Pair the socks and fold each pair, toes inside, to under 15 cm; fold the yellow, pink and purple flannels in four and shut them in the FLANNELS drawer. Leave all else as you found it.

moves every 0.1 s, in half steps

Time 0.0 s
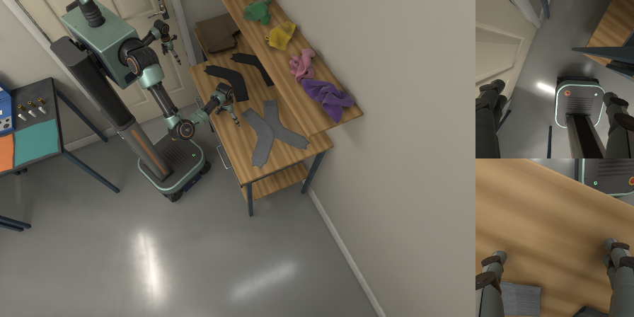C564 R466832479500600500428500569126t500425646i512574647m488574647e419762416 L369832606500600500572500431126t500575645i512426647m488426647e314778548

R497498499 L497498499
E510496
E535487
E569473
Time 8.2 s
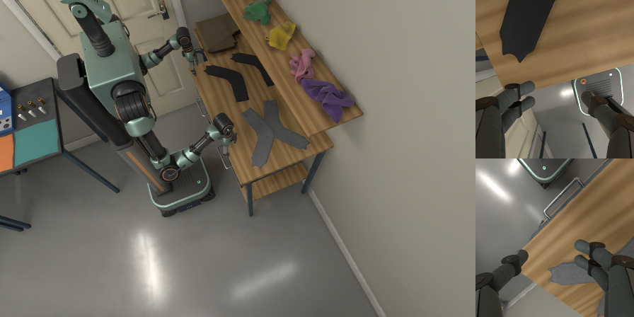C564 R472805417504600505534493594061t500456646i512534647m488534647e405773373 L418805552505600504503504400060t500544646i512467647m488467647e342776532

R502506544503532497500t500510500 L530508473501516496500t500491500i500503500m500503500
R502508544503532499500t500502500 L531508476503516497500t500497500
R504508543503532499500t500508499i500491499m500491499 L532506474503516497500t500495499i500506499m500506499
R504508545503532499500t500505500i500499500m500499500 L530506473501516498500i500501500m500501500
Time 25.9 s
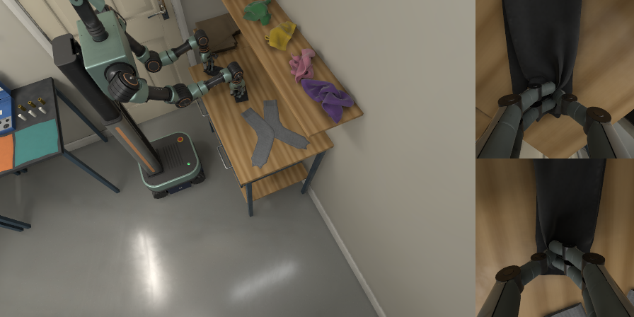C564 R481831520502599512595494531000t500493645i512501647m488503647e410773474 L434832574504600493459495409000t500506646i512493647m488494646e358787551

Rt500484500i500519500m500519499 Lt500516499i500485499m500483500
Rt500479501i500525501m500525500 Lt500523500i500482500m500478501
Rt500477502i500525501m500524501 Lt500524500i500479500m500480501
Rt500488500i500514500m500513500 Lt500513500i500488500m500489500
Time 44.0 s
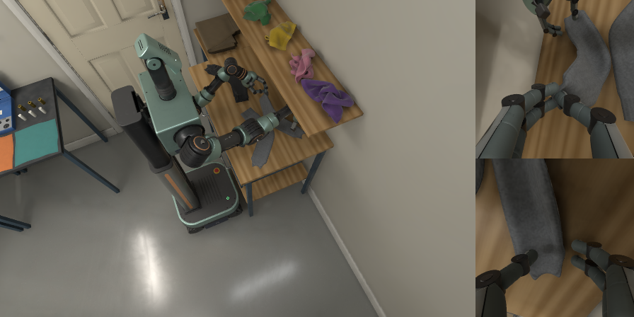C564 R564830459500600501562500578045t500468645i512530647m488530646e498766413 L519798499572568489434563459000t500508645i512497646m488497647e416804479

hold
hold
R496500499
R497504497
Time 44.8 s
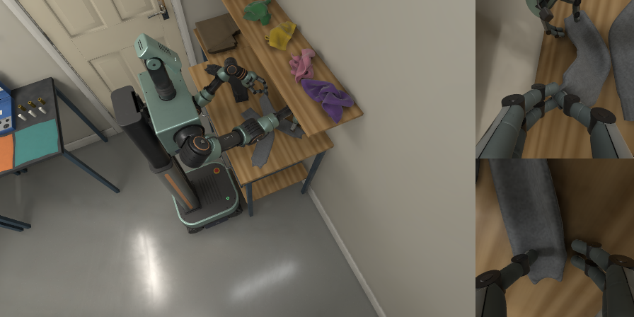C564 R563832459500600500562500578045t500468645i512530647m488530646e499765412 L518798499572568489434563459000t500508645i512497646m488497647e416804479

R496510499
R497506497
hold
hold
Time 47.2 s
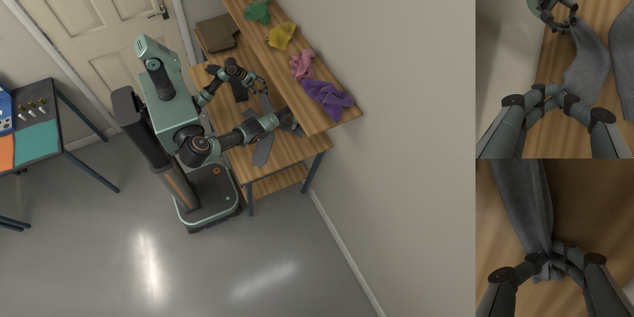C564 R563833459500600500562500578000t500486645i512503647m488504647e500764413 L518798499572568489434563459000t500508645i512497646m488497647e416804479

Rt500519492i500487493m500487493
Rt500524489i500483491m500483491
Rt500522489
hold
hold
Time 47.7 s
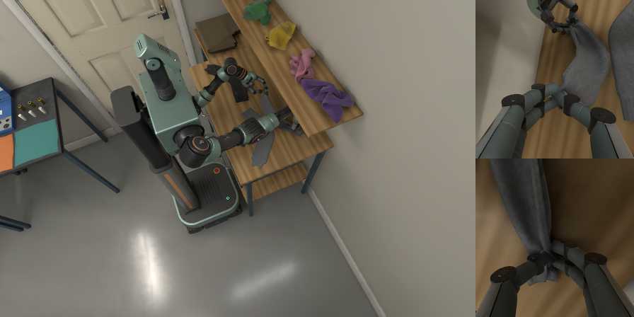C564 R563833459500600500562500578000t500489645i512502647m488503646e500764413 L518798499572568489434563459000t500508645i512497646m488497647e416804479

R499498493505500493500
R499490487510500487500
R502482475514500482500
R506476457517500479500
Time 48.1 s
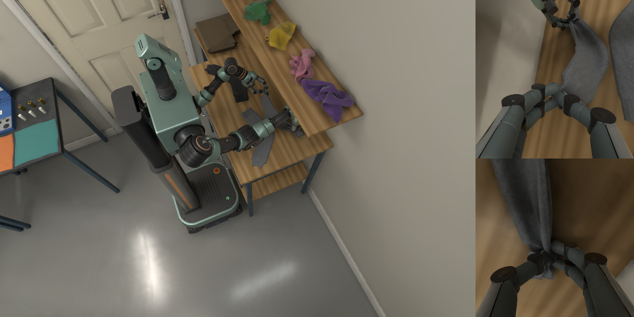C564 R564831456509599508562488578000t500489645i512502647m488503646e492775410 L519798499572568489434563459000t500508645i512497646m488497647e416804479

R507474449517500479500
R505470455521504480500
R501468470524508484500
R496470477525508486500
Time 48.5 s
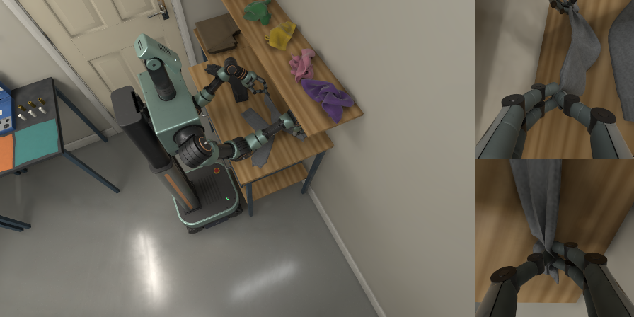C564 R566825448523595523562468572000t500489645i512502647m488503646e483787402 L518798499572568489434563459000t500508645i512497646m488497647e416804479

R492470482522508487500
R491470484525508486500
R493470486525508486500
R493470486525508486500
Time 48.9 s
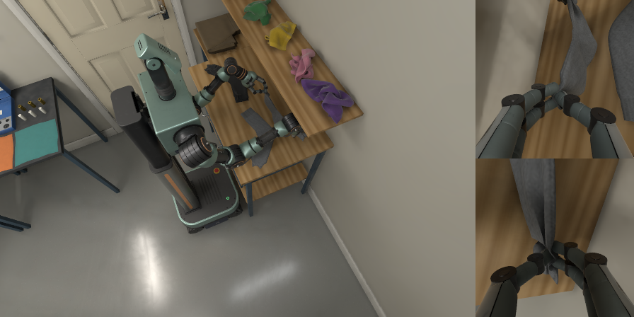C564 R565818445534586537561450561000t500490645i512503647m488503646e476794395 L518798499572568489434563459000t500508645i512497646m488497647e416804479

R487468488524508488500
R478464491522510494500
R468458494522512500500
R465456495523514503500
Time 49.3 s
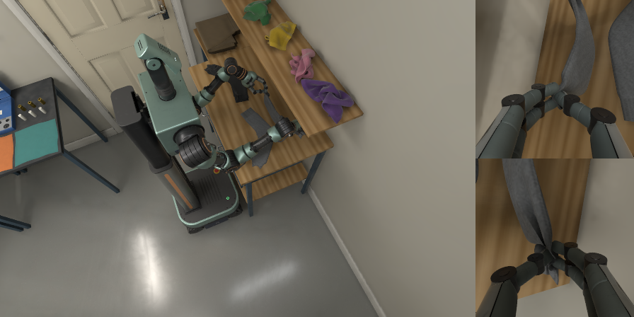C564 R560810444540578548564439546000t500490644i512503647m488503646e469798391 L518798499572568489434563459000t500508645i512497646m488497647e416804479

R466458493523514503500
R469458485523512503500
R470460479523512503500
R470468477517512505500
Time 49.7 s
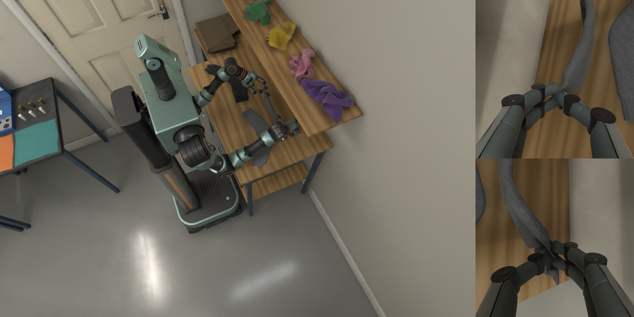C564 R554802441544570556569434530000t500490644i512503647m488503646e464801387 L518798499572568489434563459000t500508645i512497646m488497647e416804479

R468478477512510507500
R466480478512508509500
R466480478511510511500
R468480478509510510500
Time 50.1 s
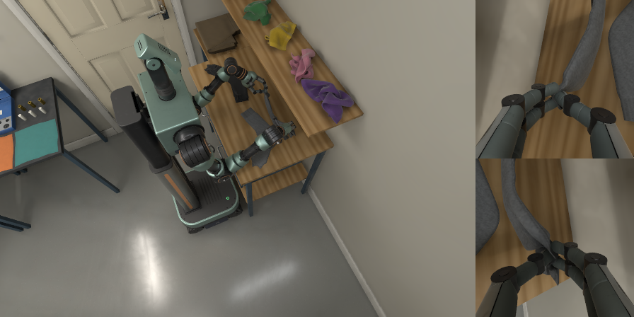C564 R547798436544569558575437519000t500490644i512503647m488503646e460803381 L518798499572568489434563459000t500508645i512497646m488497647e416804479

R471482482508508507500
R482490491505504504500
hold
hold
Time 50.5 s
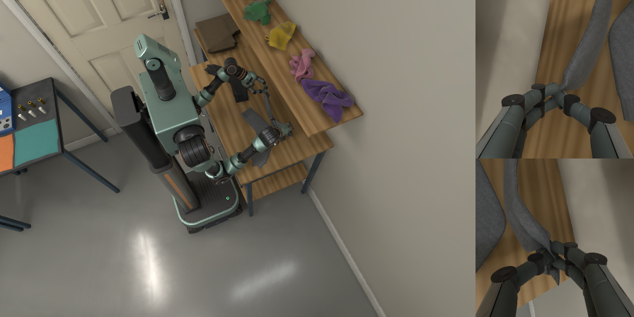C564 R544796435543568559577438515000t500490644i512503647m488503646e458803379 L518798499572568489434563459000t500508645i512497646m488497647e416804479

hold
hold
hold
R501498498
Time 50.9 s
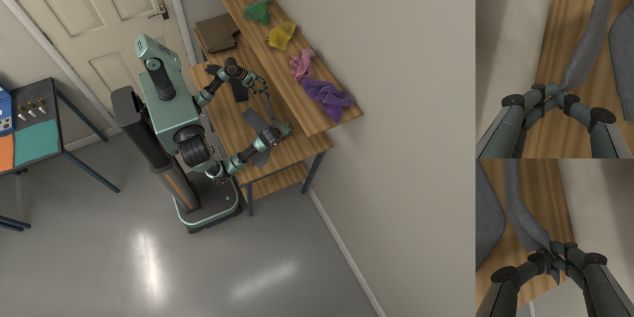C564 R544796435543568559577438515000t500490644i512503647m488503646e458803379 L518798499572568489434563459000t500508645i512497646m488497647e416804479

hold
hold
hold
hold
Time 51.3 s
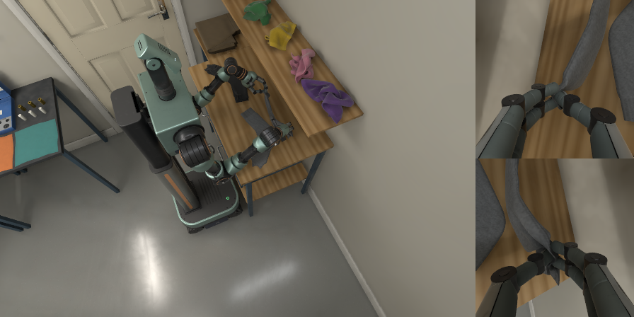C564 R545796434543568559577438515000t500490644i512503647m488503646e459803379 L519798499572568489434563459000t500508645i512497646m488497647e416804479

hold
hold
hold
R491504490503504503500 L507504492499500502500
R485510479505508509500 L518510488499498504500
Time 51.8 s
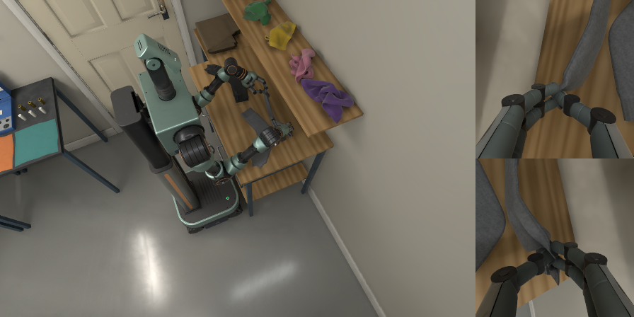C564 R544797434543568559578439514000t500490644i512503647m488503646e458804378 L519799499572568489434563459000t500508645i512497646m488497647e417804478

R481514471506510511500 L521510485
R482514469506510511500 L520510489499498504500
R481516471506510511500 L516510498499498504500
R480516475506510511500 L508512507499496504500
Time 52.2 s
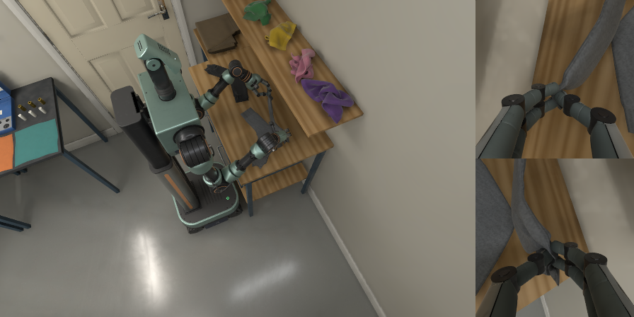C564 R541800428542569559583445505000t500490644i512503647m488503646e456805367 L524801497570570489433560457000t500508645i512497646m488497647e422802474

R471520482507512514500 L488518502497496503500
R462522487506512517500 L469524492494496504500
R457524489506512517500 L458526485493496506500
R457524489506510517500 L459524484493496506500
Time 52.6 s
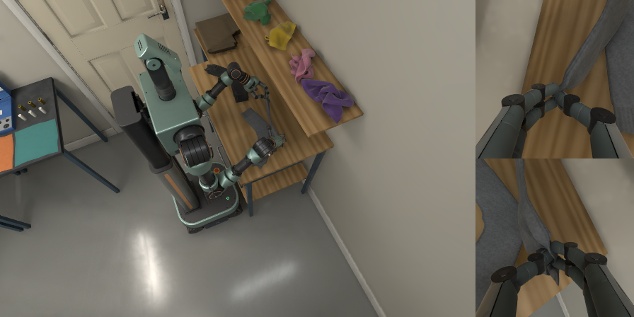C564 R534805425539571558589455496000t500490644i512503647m488503646e450805361 L519806496568572489432557453000t500508645i512497646m488497647e417803472

R461524491505510515500 L465526484493498506500
R466526493504510512500 L469526485493498506500
R467528495504508512500 L471526486493498506500
R467526496502508512500 L471524486495498507500
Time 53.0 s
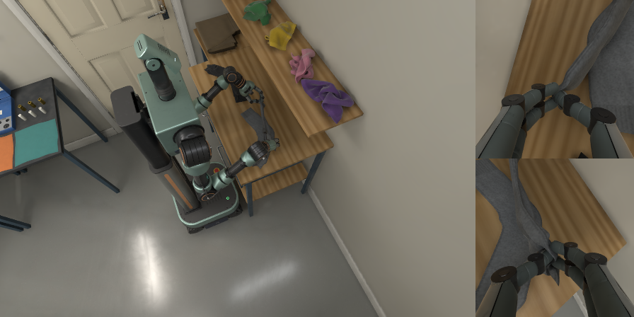C564 R526811423536573558593464488000t500490644i512503647m488503646e441805359 L512812493565575486431551449000t500508645i512497646m488497647e411804469

R466524493503508510500 L468524487495498507500
R466524493503508510500 L468524489495498507500
R468528494503508510500 L467526491495498507500
R468530494502508512500 L468528494495496507500
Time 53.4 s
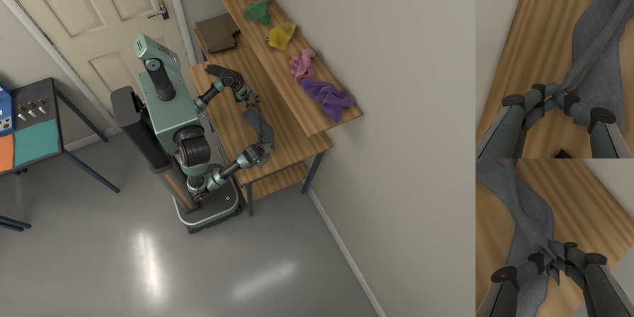C564 R520817422534574558594471482000t500490644i512503647m488503646e432804359 L506818490562577485429546447000t500508645i512497646m488497647e405804467

R468530494502508512500 L469528496495496507500
R468530494502506512500 L468528494495498507500
R468530494503506510500 L468526494496498505500
R468528494503508510500 L470524494496498505500
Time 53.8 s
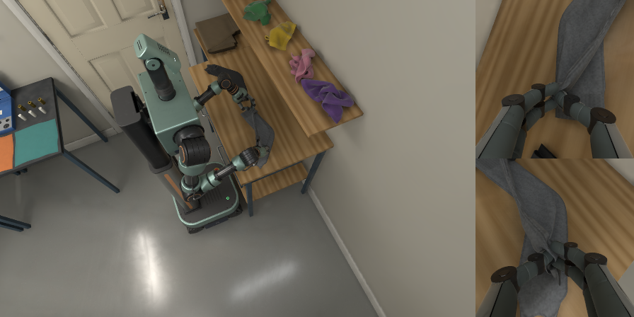C564 R513823421531576557595479477000t500490644i512503647m488503646e425802358 L500824489559579483428541444000t500508645i512497646m488497647e398804467

R470526494501506509500 L472522495498498506500
R474522496499506508500 L476518495498498506500
R476520495499506508500 L479516494500498504500
R479518494499504508500 L483514495500498504500
